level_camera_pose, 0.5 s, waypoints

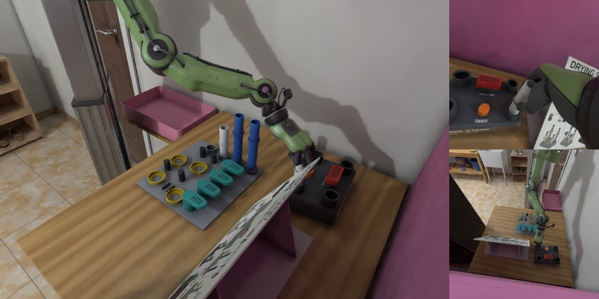R 214 508 591, 23 97 -4, 53 -16 -84, 23, tips 15 27 124, 24 65 125, 6 65 125, -10 43 56. Base. Camera 662, 0 61 79, 100 0 0
R554627398523597496553484416023t500500500i500500500m500500500r500500500 B500500500

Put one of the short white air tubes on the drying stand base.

R553630398523597496554484417008t503525492i498487496m500490496r500499500
